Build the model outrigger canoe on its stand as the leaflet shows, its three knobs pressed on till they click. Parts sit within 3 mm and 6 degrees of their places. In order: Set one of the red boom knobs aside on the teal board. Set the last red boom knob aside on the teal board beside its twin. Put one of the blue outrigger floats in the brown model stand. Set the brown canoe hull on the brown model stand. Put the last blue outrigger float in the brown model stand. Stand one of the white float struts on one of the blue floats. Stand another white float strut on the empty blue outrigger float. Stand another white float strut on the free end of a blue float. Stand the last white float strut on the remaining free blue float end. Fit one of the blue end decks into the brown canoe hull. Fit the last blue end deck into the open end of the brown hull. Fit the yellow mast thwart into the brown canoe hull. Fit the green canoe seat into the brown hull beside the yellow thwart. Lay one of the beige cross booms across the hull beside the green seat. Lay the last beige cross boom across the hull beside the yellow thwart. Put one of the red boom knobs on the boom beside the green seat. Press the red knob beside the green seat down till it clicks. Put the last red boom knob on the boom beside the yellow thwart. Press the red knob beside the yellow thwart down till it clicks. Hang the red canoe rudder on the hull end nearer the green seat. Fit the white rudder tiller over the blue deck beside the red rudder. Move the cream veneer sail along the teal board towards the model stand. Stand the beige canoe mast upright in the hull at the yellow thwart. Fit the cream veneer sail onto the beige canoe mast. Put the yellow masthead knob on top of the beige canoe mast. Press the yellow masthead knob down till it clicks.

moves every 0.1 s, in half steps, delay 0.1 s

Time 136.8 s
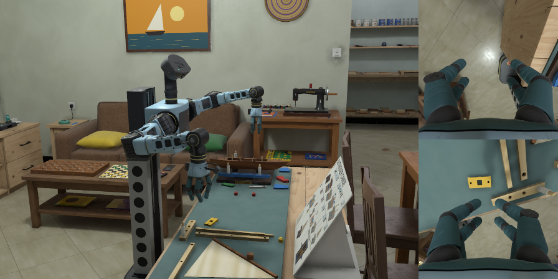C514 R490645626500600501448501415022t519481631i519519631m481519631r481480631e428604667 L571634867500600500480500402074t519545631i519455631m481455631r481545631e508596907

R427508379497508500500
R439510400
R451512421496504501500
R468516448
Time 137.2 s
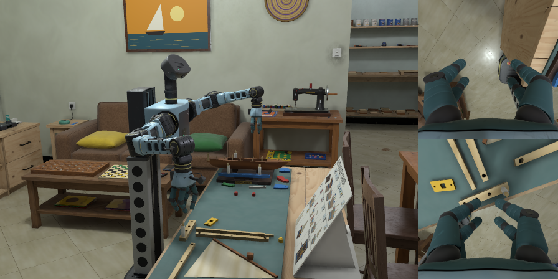C514 R478647605501600501444502417022t519481631i519519631m481519631r481480631e433602666 L571634867500600500480500402074t519545631i519455631m481455631r481545631e508596907

R483518473
R491514489
hold
hold
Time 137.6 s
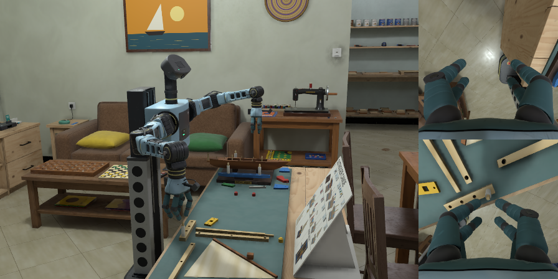C514 R474650599500600500443500418022t519481631i519519631m481519631r481480631e437600665 L571634867500600500480500402074t519545631i519455631m481455631r481545631e508596907

hold
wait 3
R499498506
hold
hold
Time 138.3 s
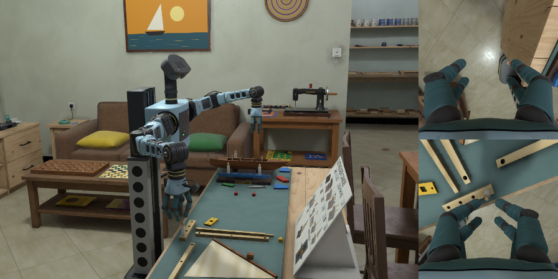C514 R474650599500600500443500418022t519481631i519519631m481519631r481480631e436600665 L571634867500600500480500402074t519545631i519455631m481455631r481545631e508596907

hold
hold
R500522503
R500546503
R500562503
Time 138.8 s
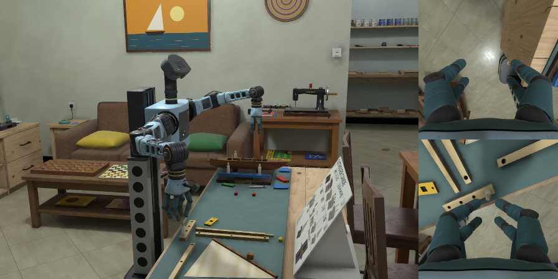C514 R474651599500600500443500418022t519481631i519519631m481519631r481480631e436601665 L571634867500600500480500402074t519545631i519455631m481455631r481545631e508596907

R498560504
R498546504
R497532503
hold
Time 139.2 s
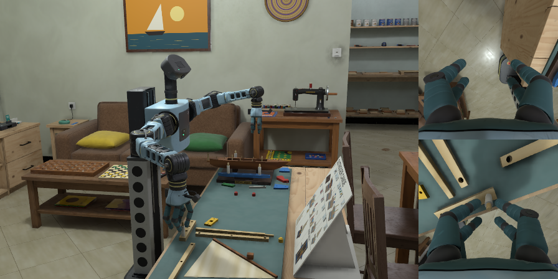C514 R474660599500600500443500418022t519481631i519519631m481519631r481480631e436601665 L571634867500600500480500402074t519545631i519455631m481455631r481545631e508596907

R498506501
hold
hold
hold
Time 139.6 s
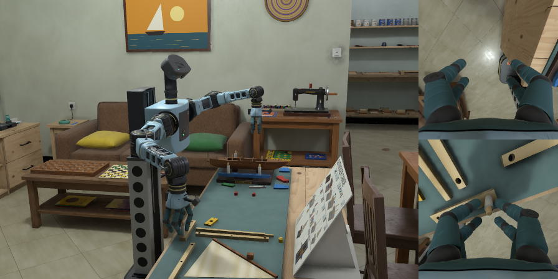C514 R474663599500600500443500418022t519481631i519519631m481519631r481480631e436602665 L571634867500600500480500402074t519545631i519455631m481455631r481545631e508596907

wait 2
R498500501t500505500i500495500m500495500r500504500
R497500500
Rt500505500i500495500r500504500
Rt500504500i500495500m500495500r500504500
Rt500503500r500504500
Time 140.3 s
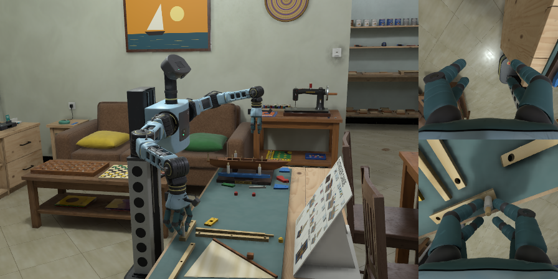C514 R474663599500600500443500418012t519486631i519514631m481515631r481484631e436602665 L571634867500600500480500402074t519545631i519455631m481455631r481545631e508596907

Rt500501499i500498499m500499499r500501499
Rt500504498i500493497m500495498r500505498
Rt500507497i500489495m500491496r500509496
Rt500508497i500487495m500489496r500511496
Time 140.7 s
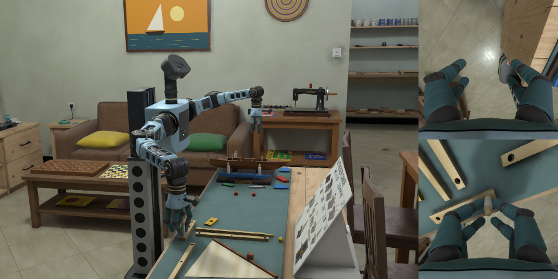C514 R474663599500600500443500418009t519487631i519513631m481511630r481488630e436602665 L571634867500600500480500402074t519545631i519455631m481455631r481545631e508596907

R498496501t500508497
R498482501t500508497
R498466501
R500454503
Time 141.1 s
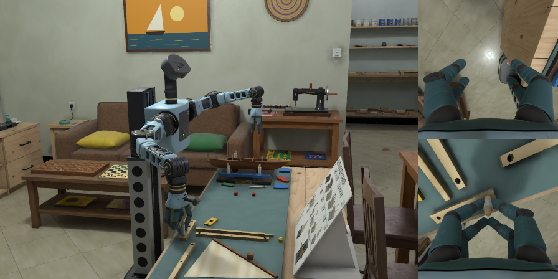C514 R474662599500600500443500418008t519488630i519512631m481506628r481493628e436602665 L571634867500600500480500402074t519545631i519455631m481455631r481545631e508596907

R501450507
R513446528502498499500
R525446557501494502500e469514507 Le503500500
R542454597501490502500
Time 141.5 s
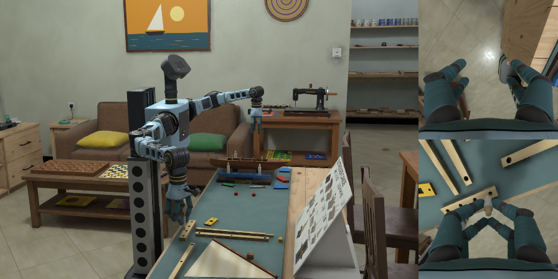C514 R475654601500600500444500417008t519488630i519512631m481506628r481493628e435601666 L571634867500600500480500402074t519545631i519455631m481455631r481545631e508596907

R556466627500486500500
R566476648500482500500
R570482657502480499500
R571484661503478500500e487510506
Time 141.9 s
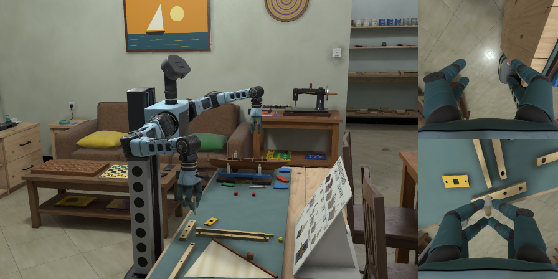C514 R485648620500600499451499413008t519488630i519512631m481506628r481493628e427605668 L571634867500600500480500402074t519545631i519455631m481455631r481545631e508596907

R571484661504476499500e503508500
R571484661504474499500
R571484661504472499500
R570484659503472500500
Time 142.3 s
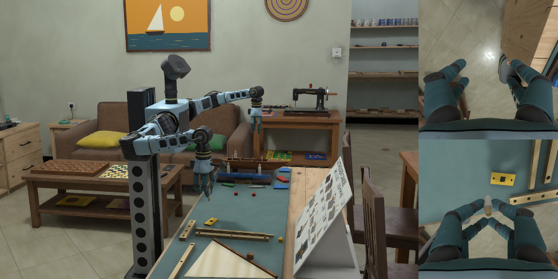C514 R498646646500600499463499407008t519488630i519512631m481506628r481493628e425606668 L571634867500600500480500402074t519545631i519455631m481455631r481545631e508596907

R570484659503472500500
R570484659503470500500
R571486661504470499500
R571486661504468499500
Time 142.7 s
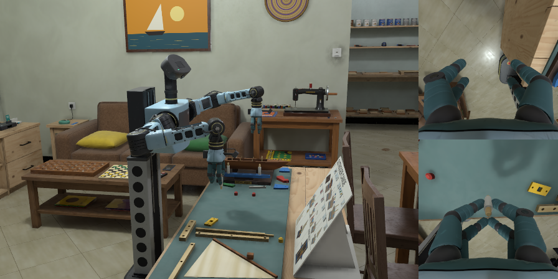C514 R510643671500600498478498402008t519488630i519512631m481506628r481493628e433602666 L571634868500600500480500402074t519545631i519455631m481455631r481545631e508596907

R571486661504468499500
R571484661503468500500e623442509
R571484661503468500500e634440523
R570484659503468500500e638438537
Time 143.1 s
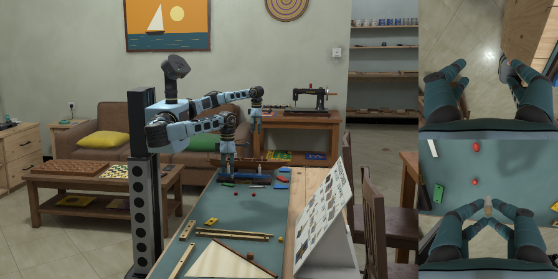C514 R523640697500600499496499400008t519488630i519512631m481506628r481493628e451594665 L571634868500600500480500402074t519545631i519455631m481455631r481545631e508596907

R570484659503468500500e641444553
R569484661504468499500e641454569
R571484661503470497500e635460581
R571486661503470497500e629466596
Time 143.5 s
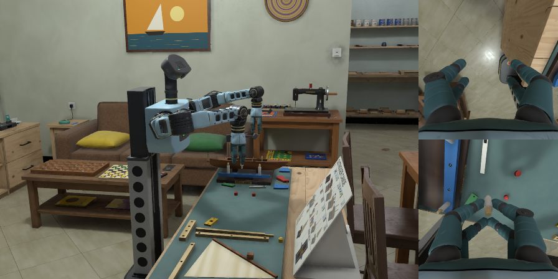C514 R535638722499600499514499401008t519488630i519512631m481506628r481493628e474584672 L571634868500600500480500402074t519545631i519455631m481455631r481545631e507596907

R571486661504470499500e622472609
R570486659503470500500
R569484661502472499500
R569484661503474497500
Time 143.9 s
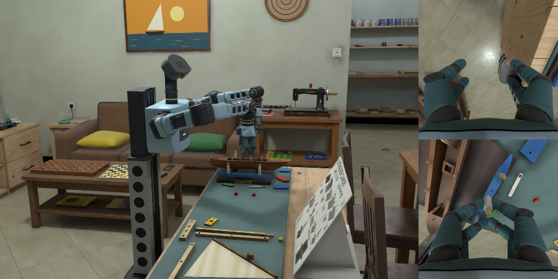C514 R548635747499600499530500405008t519488630i519512631m481506628r481493628e495579688 L571634868500600500480500402074t519545631i519455631m481455631r481545631e507596908

R569484661503476497500
R570486659503476497500e565504666
R569492658502478499500
R563514645503480497500
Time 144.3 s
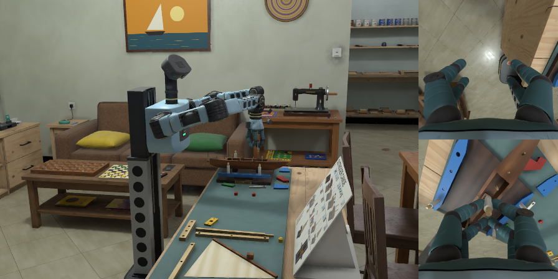C514 R560633773499600499543500410008t519488630i519512631m481506628r481493628e509579712 L571634868500600500480500402074t519545631i519455631m481455631r481545631e507596908

R552540625503484497500
R535564585502488496500
R519574549502490496500
R508566522
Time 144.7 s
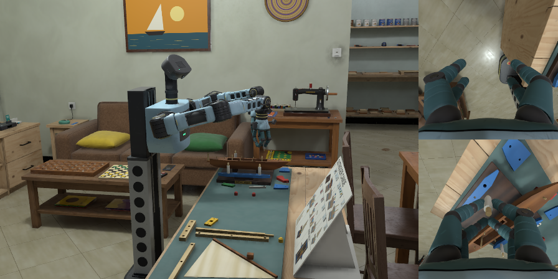C514 R569639792499600500551500414008t519488630i519512631m481506628r481493628e514584737 L571634868500600500480500402074t519545631i519455631m481455631r481545631e507596907

R502548509
R500526503
R497512500
hold
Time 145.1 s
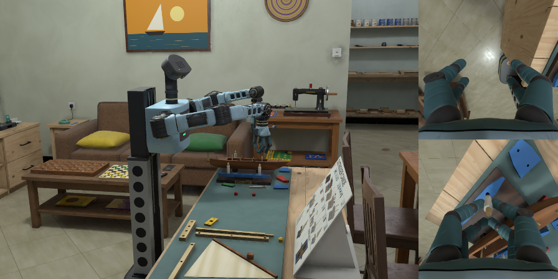C514 R570647794500600500553500415008t519488630i519512631m481506628r481493628e515589740 L571634868500600500480500402074t519545631i519455631m481455631r481545631e507596907

R497500497500500500500
hold
hold
hold
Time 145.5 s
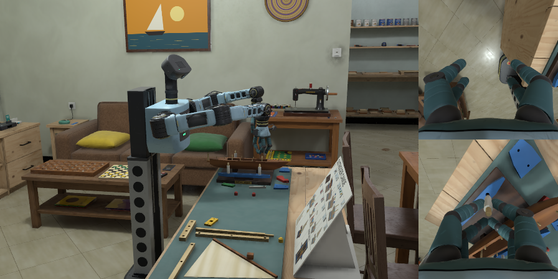C514 R570647794500600500553500415008t519488630i519512631m481506628r481493628e515590740 L571634868500600500480500402074t519545631i519455631m481455631r481545631e507596908

R496510498499500498500
R493520498497500500500
R493524498497500500500e499506506
R493520498497500500500
Ri500487494
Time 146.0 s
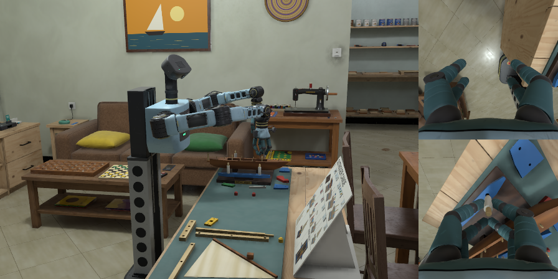C514 R570649794500600499553499415008t519488630i519512631m481506628r481493628e515591740 L571634868500600500480500402074t519545631i519455631m481455631r481545631e507596907

hold
hold
hold
hold
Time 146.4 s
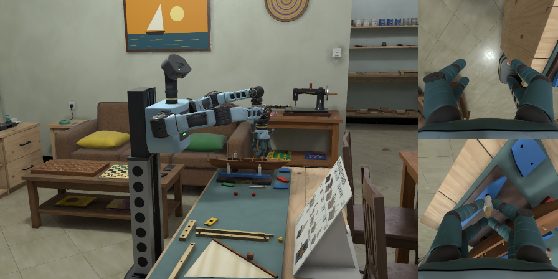C514 R569651794500600498553498415008t519488630i519512631m481506628r481493628e515591740 L571634868500600500480500402074t519545631i519455631m481455631r481545631e507596908

hold
hold
hold
hold
R496500495
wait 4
R496500498
R496502498
R496506498503500500500
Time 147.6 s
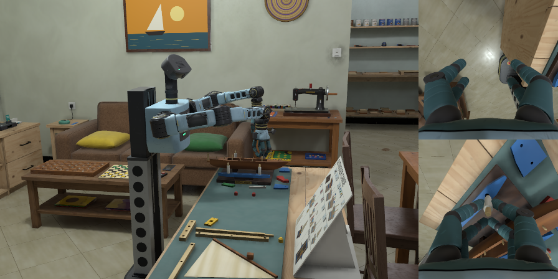C514 R569651793500600498553498415008t519488630i519512631m481506628r481493628e515591740 L571634868500600500480500402074t519545631i519455631m481455631r481545631e507596908

R496508498
R497512497
R497512497500500500500
R497514497
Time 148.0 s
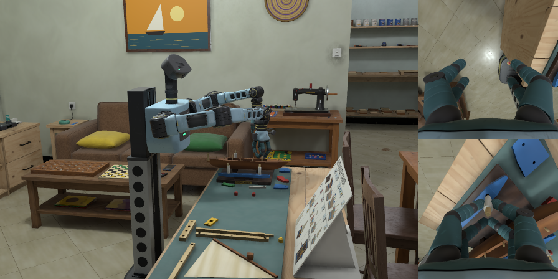C514 R569653793500600499553499415008t519488630i519512631m481506628r481493628e515591739 L571634868500600500480500402074t519545631i519455631m481455631r481545631e507596908

R496514498
R496510498
R496506498
hold
